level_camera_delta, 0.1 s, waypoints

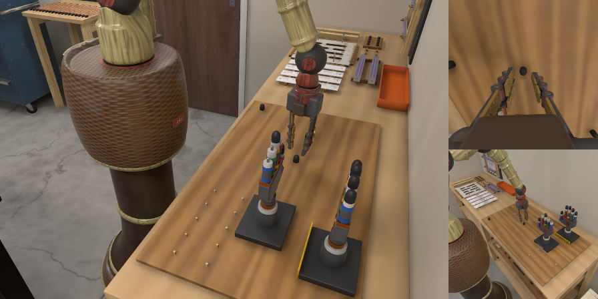R 227 615 877, 0 100 0, -85 0 52, 34. Base. Camera 693, 0 58 81, 100 0 0

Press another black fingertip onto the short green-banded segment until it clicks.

R500517500 B501500500
